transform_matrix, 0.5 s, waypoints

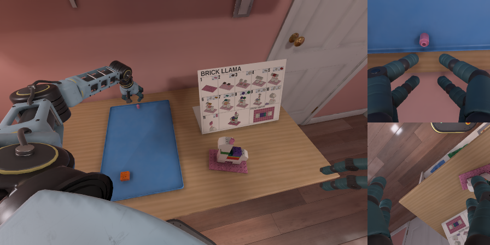R 357 -238 321, 0 0 -100, 0 100 0, 112, tips 19 -66 131, 19 66 131, -19 66 131, -19 -66 131. L 540 567 71, 27 20 -94, -59 81 0, 27, tips 19 21 131, 19 -21 131, -19 -22 131, -19 21 131. Base. Camera 119 37 644, 54 30 -79, 48 -88 0
right matrix: -1.000 -0.001 -0.002 0.357 -0.001 1.000 -0.001 -0.238 0.002 -0.001 -1.000 0.321; gripper: 0.112; thumb: 0.019 -0.066 0.131; index: 0.019 0.066 0.131; middle: -0.019 0.066 0.131; ring: -0.019 -0.066 0.131
left matrix: -0.763 -0.586 0.275 0.540 -0.550 0.811 0.202 0.567 -0.341 0.003 -0.940 0.071; gripper: 0.027; thumb: 0.019 0.021 0.131; index: 0.019 -0.021 0.131; middle: -0.019 -0.022 0.131; ring: -0.019 0.021 0.131
base: 0.000 0.000 0.000

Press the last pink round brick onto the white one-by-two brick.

right matrix: -1.000 -0.001 -0.001 0.358 -0.001 1.000 -0.001 -0.238 0.001 -0.001 -1.000 0.320
left matrix: -0.763 -0.584 0.275 0.540 -0.549 0.811 0.202 0.564 -0.341 0.003 -0.940 0.070; gripper: 0.028; thumb: 0.019 0.022 0.130; index: 0.019 -0.022 0.130
